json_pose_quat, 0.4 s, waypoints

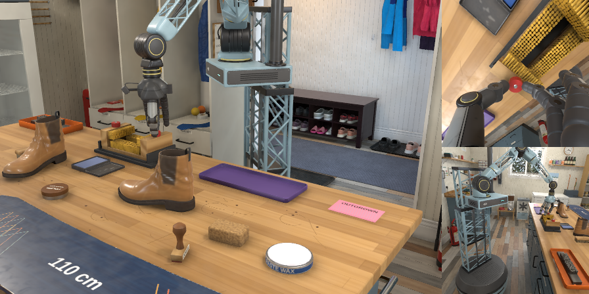R 496 524 118, -1 0 -100, -21 -98 0, 24, tips 0 -24 175, 30 95 176, 0 23 178, -30 95 176. Base. Camera 648 2029 530, -23 -92 -31, -97 25 -1
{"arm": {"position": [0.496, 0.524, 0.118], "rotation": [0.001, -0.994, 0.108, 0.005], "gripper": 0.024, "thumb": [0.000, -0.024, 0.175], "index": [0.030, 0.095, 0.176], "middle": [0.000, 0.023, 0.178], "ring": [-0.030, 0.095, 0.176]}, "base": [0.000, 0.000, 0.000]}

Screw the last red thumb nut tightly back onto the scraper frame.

{"arm": {"position": [0.496, 0.524, 0.122], "rotation": [0.000, -0.994, 0.106, 0.005], "gripper": 0.025, "thumb": [0.000, -0.025, 0.175], "middle": [0.000, 0.024, 0.177]}}
